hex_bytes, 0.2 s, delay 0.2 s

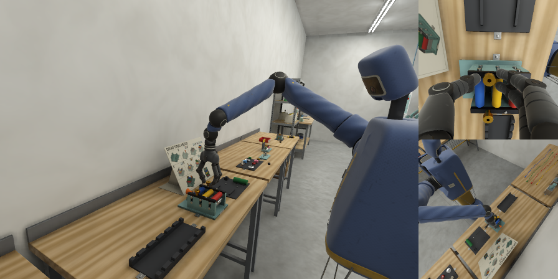R 20 472 1088, 0 100 -1, 86 -1 -51, 32, tips 0 -28 177, 15 26 178, -15 27 178. Base. Camera 1455, 1 21 98, 100 -5 0

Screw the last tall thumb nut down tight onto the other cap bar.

7F17FF8017FD80132ECA1800800800800800800800800800800800800
